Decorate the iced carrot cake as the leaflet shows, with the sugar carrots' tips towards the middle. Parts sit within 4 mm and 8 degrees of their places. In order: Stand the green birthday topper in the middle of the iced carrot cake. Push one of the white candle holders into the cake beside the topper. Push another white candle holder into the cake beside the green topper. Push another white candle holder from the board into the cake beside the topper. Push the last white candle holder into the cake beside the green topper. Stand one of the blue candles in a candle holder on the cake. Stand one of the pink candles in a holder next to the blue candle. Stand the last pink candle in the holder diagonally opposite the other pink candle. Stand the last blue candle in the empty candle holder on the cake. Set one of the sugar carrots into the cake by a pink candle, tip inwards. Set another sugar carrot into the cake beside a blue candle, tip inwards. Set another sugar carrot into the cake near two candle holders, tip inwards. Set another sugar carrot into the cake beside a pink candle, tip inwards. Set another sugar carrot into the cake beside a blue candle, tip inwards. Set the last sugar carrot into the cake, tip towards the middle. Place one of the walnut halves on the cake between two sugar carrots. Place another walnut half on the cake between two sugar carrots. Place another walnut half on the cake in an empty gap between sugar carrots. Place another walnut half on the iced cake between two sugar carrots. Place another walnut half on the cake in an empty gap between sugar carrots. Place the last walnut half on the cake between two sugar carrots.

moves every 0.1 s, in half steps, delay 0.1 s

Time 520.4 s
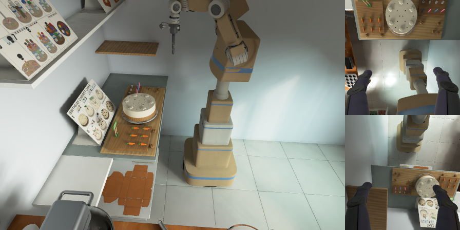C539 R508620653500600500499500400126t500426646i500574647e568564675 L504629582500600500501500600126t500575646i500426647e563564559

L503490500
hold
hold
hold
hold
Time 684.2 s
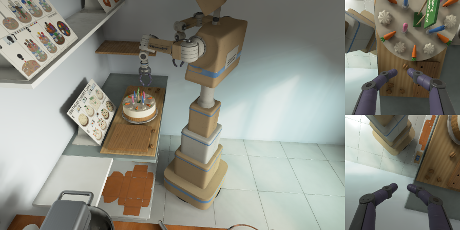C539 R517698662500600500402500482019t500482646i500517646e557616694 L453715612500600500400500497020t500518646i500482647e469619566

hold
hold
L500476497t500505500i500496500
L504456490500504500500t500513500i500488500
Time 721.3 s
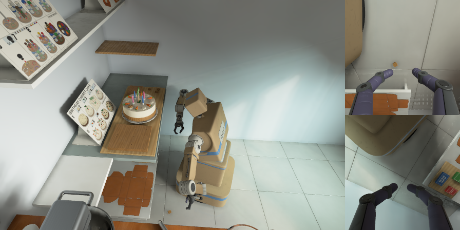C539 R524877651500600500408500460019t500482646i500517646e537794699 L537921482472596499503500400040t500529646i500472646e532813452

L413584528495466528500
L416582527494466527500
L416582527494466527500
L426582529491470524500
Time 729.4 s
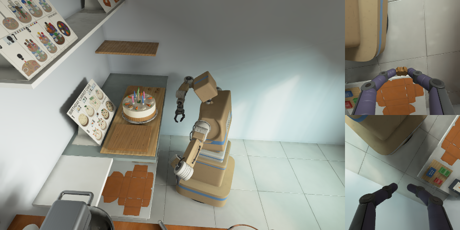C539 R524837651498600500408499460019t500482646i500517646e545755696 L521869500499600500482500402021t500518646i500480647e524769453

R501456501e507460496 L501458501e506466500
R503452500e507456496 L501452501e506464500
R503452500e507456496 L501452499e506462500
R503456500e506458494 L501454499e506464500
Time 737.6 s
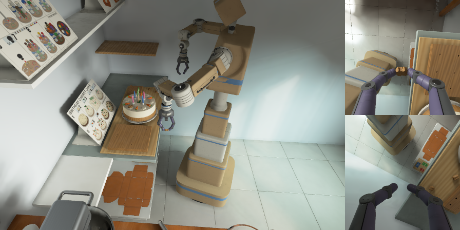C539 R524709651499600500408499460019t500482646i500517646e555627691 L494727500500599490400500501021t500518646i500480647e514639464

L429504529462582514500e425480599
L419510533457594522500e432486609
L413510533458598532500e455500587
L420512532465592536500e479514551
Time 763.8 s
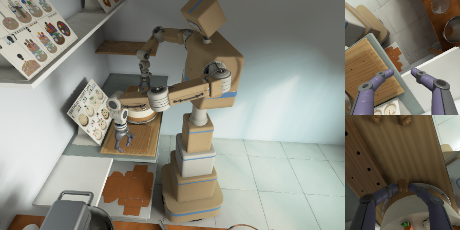C539 R450737624498600500585501448022t500482646i500520647e481633654 L439720452499600500448500415034t500526646i500474647e489634444

R516422419500506497500e468464467
R520456403500506497500
R522488408
R515508432501504499500
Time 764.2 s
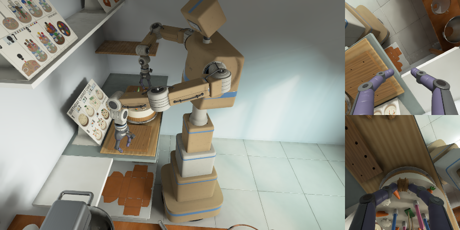C539 R453724608499600500583500444022t500482646i500520647e476626650 L439721452499600500448500415034t500526646i500474647e489634444

R511522466
R505516489
R504506498
hold
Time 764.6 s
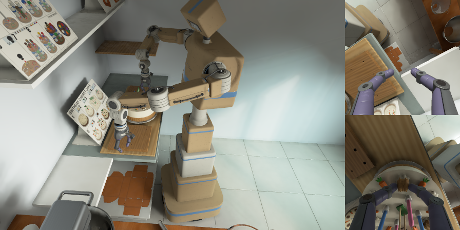C539 R455728601500600500582500443022t500482646i500520647e472629643 L439720452499600500448500415034t500526646i500474647e489634444

hold
hold
R501500499
R501504499
R501508499
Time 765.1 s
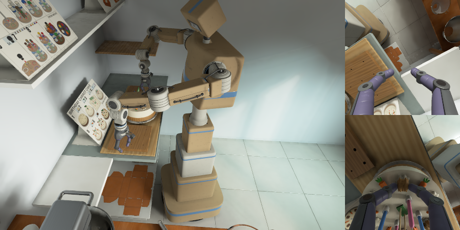C539 R454728601500600500582500443022t500482646i500520647e472629643 L439721452499600500448500415034t500526646i500474647e489634444

R503508500
R503508500
R503506500t500502500i500496499
Rt500501500i500499500
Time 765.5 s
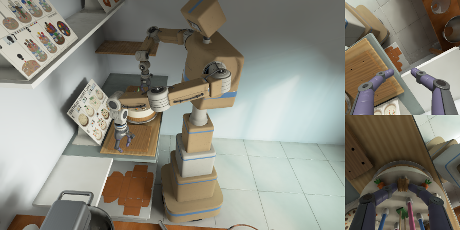C539 R454731601500600500582500443022t500481646i500520647e471631642 L439721452499600500448500415034t500526646i500474647e489634444

Rt500499500i500501500
Rt500497500i500503500
Rt500495500i500505500
Rt500494500i500506500
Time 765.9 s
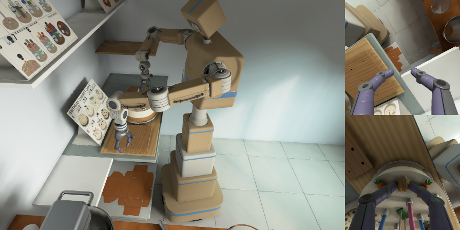C539 R454731601500600500582500443028t500478647i500523647e471631642 L439721452499600500448500415034t500526646i500474647e489634444

Ri500503499
hold
hold
Rt500500499
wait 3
R503478500
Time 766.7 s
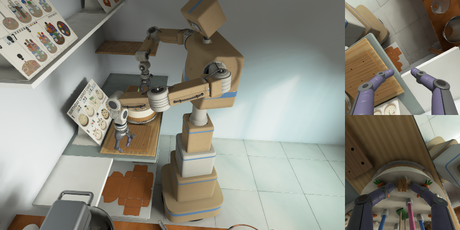C539 R454731601500600500582500443035t500474646i500525646e471631643 L439721452499600500448500415034t500526646i500474647e489634444

R503458503t500495500i500505500
R509446522501492499500
R515450548503484497500
R525468584503478497500
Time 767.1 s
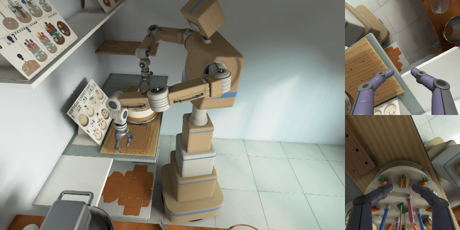C539 R455724603500600500583500444042t500470646i500529646e473627645 L439721452499600500448500415034t500526646i500474647e489634444

R531492610503476497500e558486572
R534518618506476497500
R532536614506476497500
R532560608507476498500
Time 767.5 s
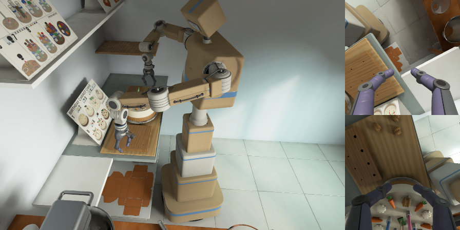C539 R460722623502600502591500458045t500469646i500530646e485624659 L439720452499600500448500415034t500526646i500474647e489634444

R529574597506476500500
R528584593506476500500
R526582589506476500500
R523576580507478501500e519536507
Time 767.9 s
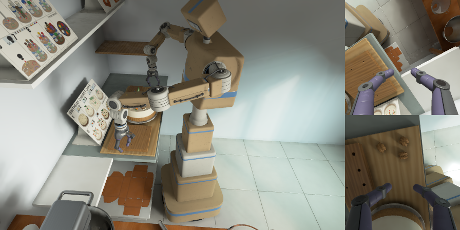C539 R467739647503600507597499476045t500469646i500530646e495631667 L439720452499600500448500415034t500526646i500474647e489634444

R521570570506480503500e514538502
R515556542503488503500
R508540518501494501500
R503520503
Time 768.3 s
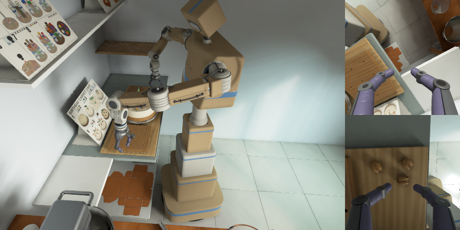C539 R470752659502599510599499487045t500469646i500530646e497637667 L439720452499600500448499415034t500526646i500474647e489634444

hold
R503498497
hold
R503498497
R504502496t500503500i500495500
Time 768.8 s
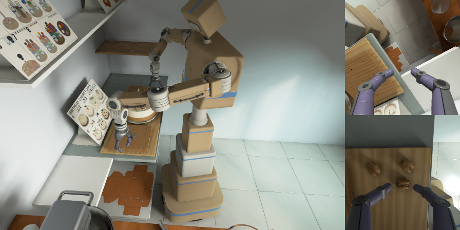C539 R470755660502599510599499488045t500469646i500530646e496639666 L439720452499600500448500415034t500526646i500474647e489634444

R506506494499500501500t500499500i500500501
R506506494t500503499i500495499
R506506497t500501500i500501500
R504508498501500501500i500501500
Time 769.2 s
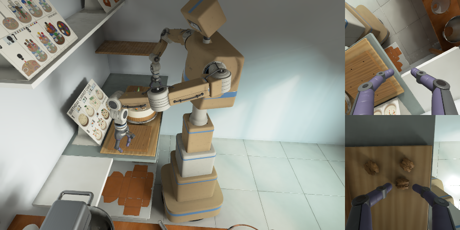C539 R471757659501600510599500488040t500471645i500527646e496640665 L439720452499600500448500415034t500526646i500474647e489634444

R504510498i500501501
R503508497
R503508497
R501508499
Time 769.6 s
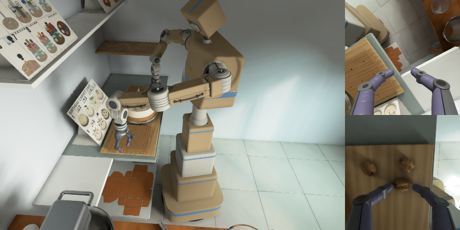C539 R471759659501599510599500488041t500471646i500529647e495641665 L439720452499600500448500415034t500526646i500474647e489634444

R501496499
hold
Ri500501500
hold
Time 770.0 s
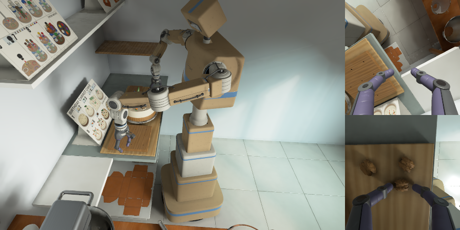C539 R471760659501599510599500488041t500471646i500528647e495641665 L439721452499600500448500415034t500526646i500474647e489634444

hold
hold
Rt500504500i500495500
hold
Rt500504500i500495500
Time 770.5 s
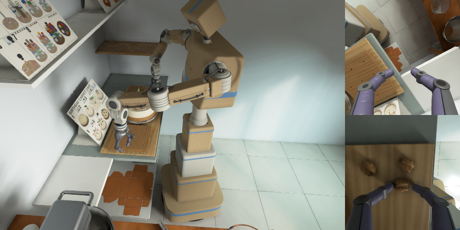C539 R471760659501599510599500488037t500473646i500527647e495641665 L439720452499600500448500415034t500526646i500474647e489634444

Rt500504500i500495500
Rt500504500i500495500
Rt500504500i500495500
Rt500501500i500498499
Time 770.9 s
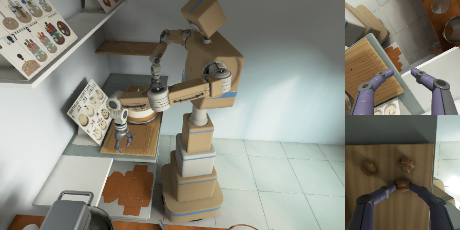C539 R471760659501599510599500488029t500478646i500523647e495641665 L439720452499600500448500415034t500526646i500474647e489634444

Rt500502499i500494498
hold
Rt500504499
hold
hold
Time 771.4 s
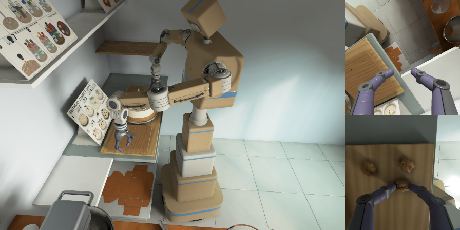C539 R471760659501599510599500488027t500478646i500522646e495641665 L439720452499600500448500415034t500526646i500474647e489634444

R504476496t500503499
R507456487
R516440460500498500500t500501500
R529434429500496497500i500499500
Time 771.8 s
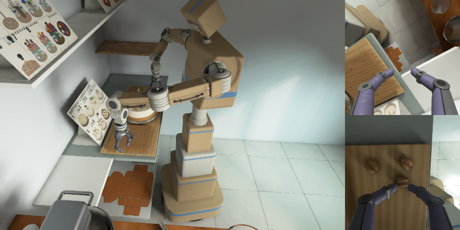C539 R472754657501599510599501488021t500481645i500518645e497639666 L439720452499600500448500415034t500526646i500474647e489634444

R537424406500494497500t500502501i500498501
R532436420t500503501
R519464454500498500500t500504500i500497501
R507490487t500505500i500496500
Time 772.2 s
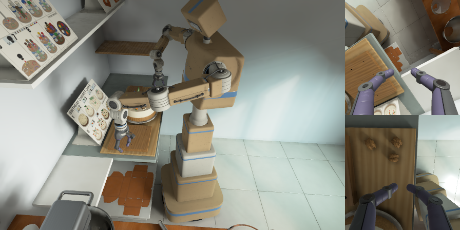C539 R477741641500599510600500491017t500483646i500516646e498634668 L439721452499600500448500415034t500526646i500474647e489634444

Rt500505500i500496500
Rt500504500i500495500
Rt500505500i500496500
Rt500505500i500496500
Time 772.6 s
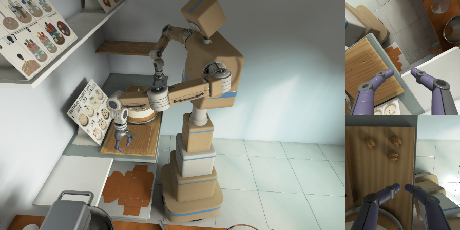C539 R478741641501599510600500491005t500489646i500510646e498634668 L439720452499600500448499415034t500526646i500474647e489634444

Rt500499500i500501500
R500494506t500483500i500516500
R498492514500502500500t500478500i500521500
R488506536500504500500
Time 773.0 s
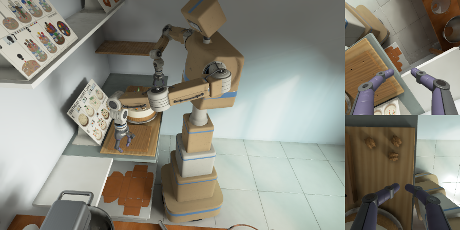C539 R477741642501599510600500491019t500481646i500517646e498634668 L439721452499600500448500415034t500526646i500474647e489634444

R480530558500506500500
R476548571501506501500i500504500
R476550571501506501500
R483544550
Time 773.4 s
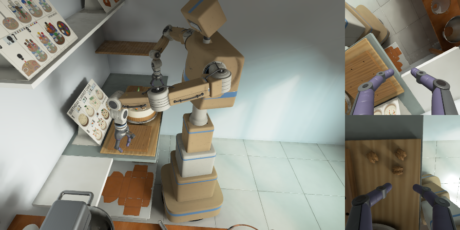C539 R473748654502599510599500487044t500469646i500530646e499635669 L439720452499600500448499415034t500526646i500474647e489634444

R492536526
R500522506
hold
hold
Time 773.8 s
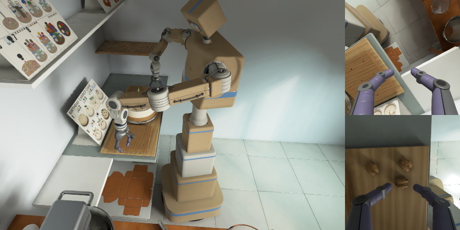C539 R471755659502599510599500486045t500469646i500530646e497639667 L439721452499600500448500415034t500526646i500474647e489634444

Rt500502500i500498500
R501500499t500503499i500496499
R503506500t500501500i500499500
R503508500
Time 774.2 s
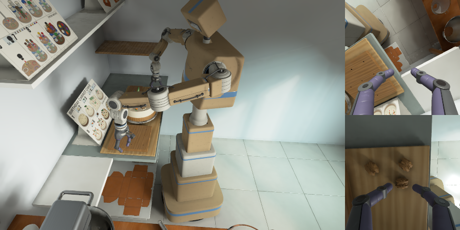C539 R471756659501599510599500486040t500471646i500528646e497639667 L439720452499600500448500415034t500526646i500474647e489634444

R503508500501502501500
R503508497
R503508497
R501508499
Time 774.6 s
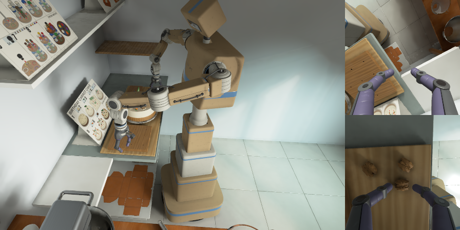C539 R471758659501599511599501485042t500471646i500529646e496641665 L439720452499600500448500415034t500526646i500474647e489634444

R503508500
R503510500
R501508499
R501496499i500500501
